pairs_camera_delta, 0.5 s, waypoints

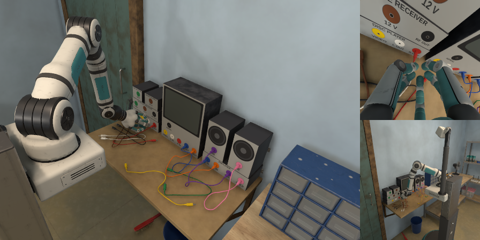R -205 23 1324, 61 29 74, 37 72 -59, 21, tips 0 -19 147, 18 -6 147, 11 15 147, -11 15 147, -18 -6 147. Base. Camera 853, 7 -83 -55

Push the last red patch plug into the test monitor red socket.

position x=-4 y=+55 z=-28 rotation rx=-5.0 ry=+12.2 rz=+18.0 grip=-13 thumb thumb_x=+0 thumb_y=+2 thumb_z=-1 index index_x=-3 index_y=+1 index_z=-1 middle middle_x=-1 middle_y=-2 middle_z=-1 ring ring_x=+1 ring_y=-2 ring_z=+0 little little_x=+3 little_y=+1 little_z=-1
